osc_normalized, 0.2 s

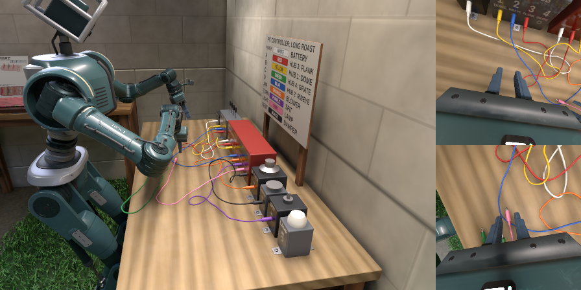R 375 49 60, 8 41 -91, 98 -20 0, 26. L 450 307 131, 41 -1 -91, -1 -100 1, 26. Base. Camera 344 -1102 579, 17 90 -40, 98 -18 1

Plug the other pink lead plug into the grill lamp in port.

[-0.019, 0.013, -0.017, 0.000, 0.000, 0.000, 0.53, 0.000, 0.000, 0.000, 0.000, 0.000, 0.000, 0.53, 0.000, 0.000, 0.000]
